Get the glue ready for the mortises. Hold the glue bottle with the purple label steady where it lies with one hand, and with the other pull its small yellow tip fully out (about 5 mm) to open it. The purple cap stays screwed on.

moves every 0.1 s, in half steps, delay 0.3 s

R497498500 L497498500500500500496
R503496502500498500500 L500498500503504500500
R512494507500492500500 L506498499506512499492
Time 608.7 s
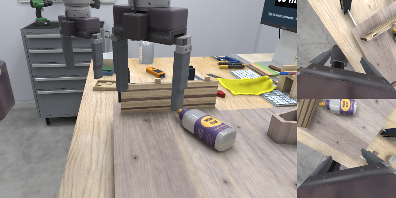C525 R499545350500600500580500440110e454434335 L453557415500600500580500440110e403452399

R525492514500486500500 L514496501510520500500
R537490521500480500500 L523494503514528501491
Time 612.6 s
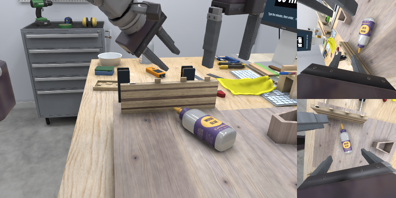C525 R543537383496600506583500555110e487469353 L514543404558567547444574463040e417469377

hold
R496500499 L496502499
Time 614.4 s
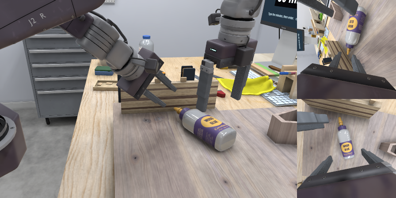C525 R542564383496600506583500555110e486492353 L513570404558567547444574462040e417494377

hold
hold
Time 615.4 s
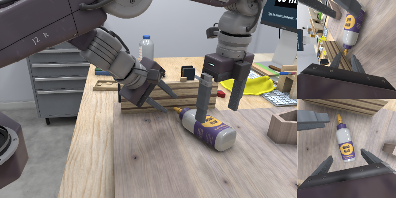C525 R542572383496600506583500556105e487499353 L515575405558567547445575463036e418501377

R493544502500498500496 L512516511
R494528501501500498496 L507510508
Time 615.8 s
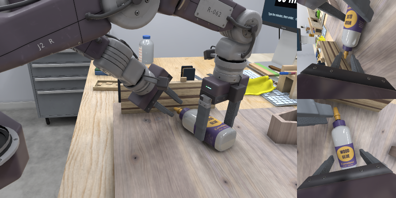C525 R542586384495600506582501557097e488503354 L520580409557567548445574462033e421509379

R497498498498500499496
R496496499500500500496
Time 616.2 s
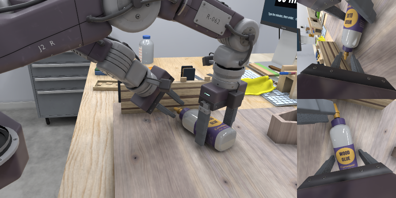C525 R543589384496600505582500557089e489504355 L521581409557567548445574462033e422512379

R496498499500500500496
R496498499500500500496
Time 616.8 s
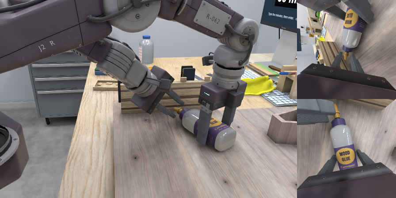C525 R542589384496600505582500557077e489504355 L521581409557567548445574462033e422512379

R496498499500500500496
R498498499500500500496
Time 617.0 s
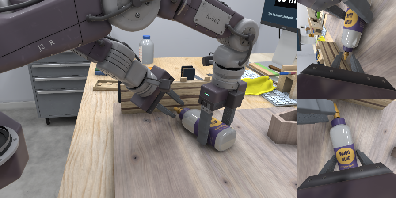C525 R543589384496600506582500557073e489504355 L521581409557567548445574462033e422512379

R497498500500500500496
R497498500500500500496
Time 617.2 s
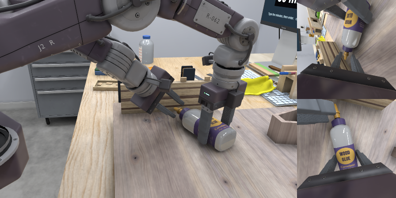C525 R542588384496600506582500557069e489504355 L521581409557567548445574462033e422512379

R496498499500500500496
R496498499500500500496
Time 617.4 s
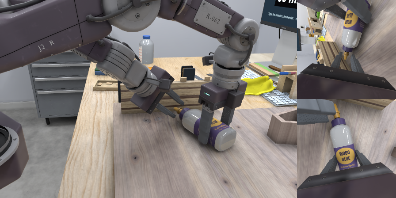C525 R543588384496600506582500557065e489504355 L521581409557567548445574462033e422512379

hold
R496498499500500500496
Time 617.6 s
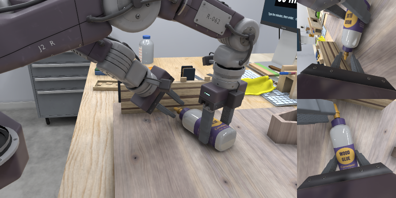C525 R543588384496600506582500557062e489504355 L521581409557567548445574462033e422512379

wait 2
L504508508
L513518515
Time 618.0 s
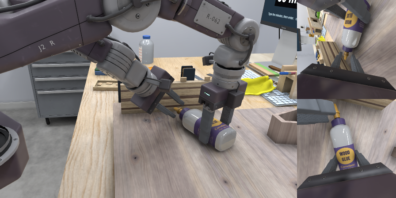C525 R542588384496600506582500557061e489504355 L521581409557567548445574462033e422512379

L515522517
L513516513
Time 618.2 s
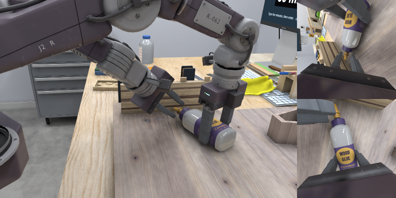C525 R542588384496600506582500557061e489504355 L521581409557567548445574462033e422512379

hold
L499500502
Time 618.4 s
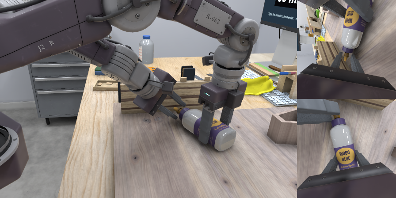C525 R542588384496600506582500557061e489504355 L523584411557567548445574462033e423516380

hold
L497498500501500498467
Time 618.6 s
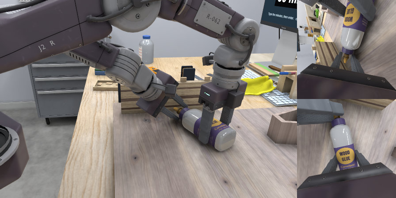C525 R542588384496600506582500557061e489504355 L525586413557567548445574462033e424520381

L497498500
L496498499500500500500
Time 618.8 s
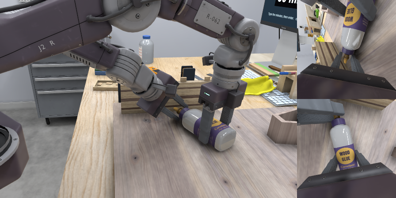C525 R542588384496600506582500557061e489504355 L525586413557567548445574462033e424521381

hold
hold
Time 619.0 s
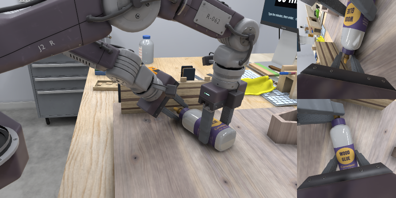C525 R542588384496600506582500557061e489504355 L525586413557566548445575463033e424521381

L494498501
L492498504
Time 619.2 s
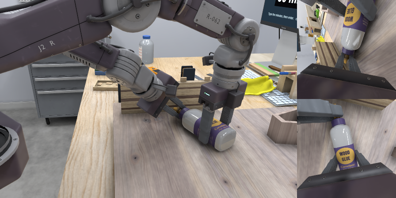C525 R542588384496600506582500557061e489504355 L525586413557566548445575463019e424521381

L490498507
R498498499 L488498509
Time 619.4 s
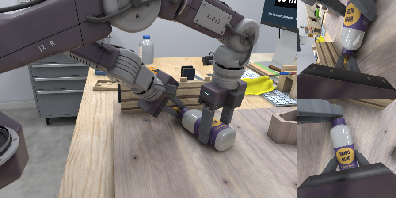C525 R542588384496600506582500557061e489504355 L525586413557566548445575463018e424521381

L489498512
L489498512
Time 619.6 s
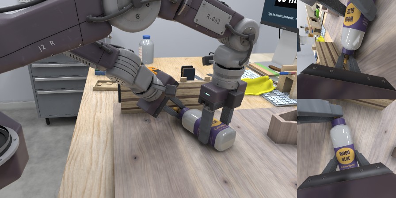C525 R542588385495600506582500557061e489504355 L524586413557566548445575463018e424521381

L490498510
L488498509
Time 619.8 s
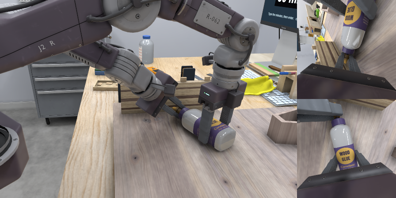C525 R542588385495600506582500558061e489504355 L524586413557566548445575463018e424520382

hold
hold
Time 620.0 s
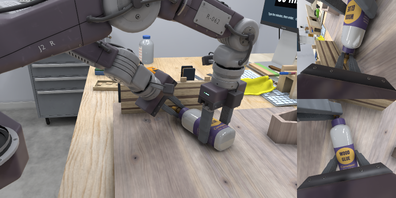C525 R542589385495600506582501557061e489504355 L524586414558566548445575463018e424519382

hold
L492498507502498501514
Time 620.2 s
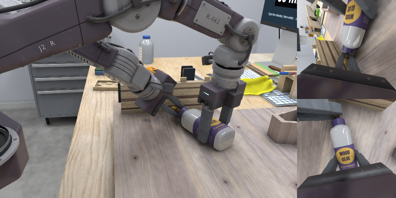C525 R542589385495600506582501557061e489504355 L523586414558566547445575462018e424518382

hold
hold
hold
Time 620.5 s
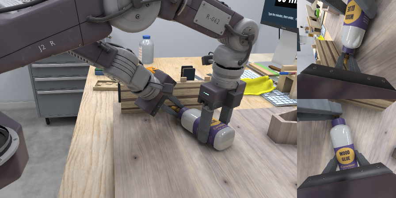C525 R542589385495600506582501557061e489504355 L523586414558566547445575462018e424518382

R497498498498500499511 L489490494
L479478484
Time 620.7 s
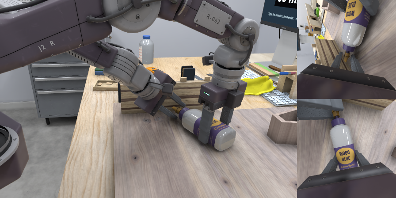C525 R542589385496600506582500557061e489504355 L523586415557566548445575462032e424518382

R497496500500500500508 L467462470
R497494500 L458450456
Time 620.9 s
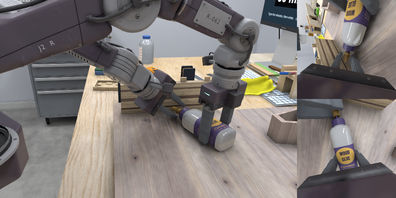C525 R542589385496600506582500557061e489504355 L523586415557566548445575462032e424518382

R497482498501500498510 L453442449500500500540
R498464496 L453440449500500500540
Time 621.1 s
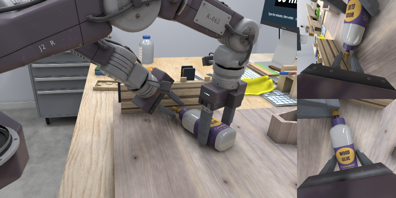C525 R543589384496600505582500557074e489504355 L521583413557566548445575462032e423514382

R498442496500500500526 L458448460499500502540
R498422496 L466462472499500502540
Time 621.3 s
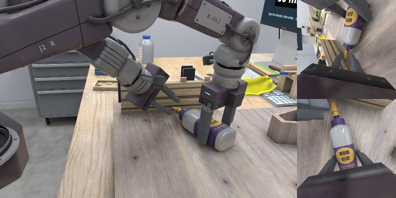C525 R543588384496600505582500557084e489504355 L517578408558566548445575463032e421506379

R501414496 L477478485500498500539
R501418496 L486488492500498500500
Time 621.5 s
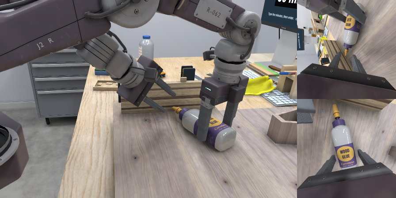C525 R543584384496600506582500557099e488502354 L512572403558566548445575463056e417498377

R498432496
R497454498 L497496498
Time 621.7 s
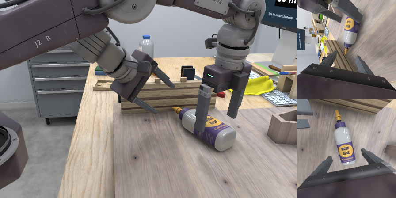C525 R543575384496600506582500557110e488501354 L509568401558566548445575463072e414494375

R497474498
hold
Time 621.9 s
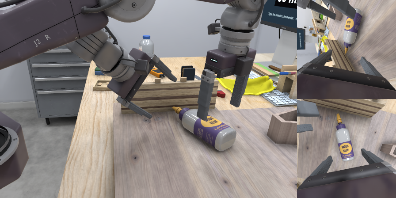C525 R543567383496600506582500557110e488500353 L508568400557566548445575462110e413492375

hold
hold
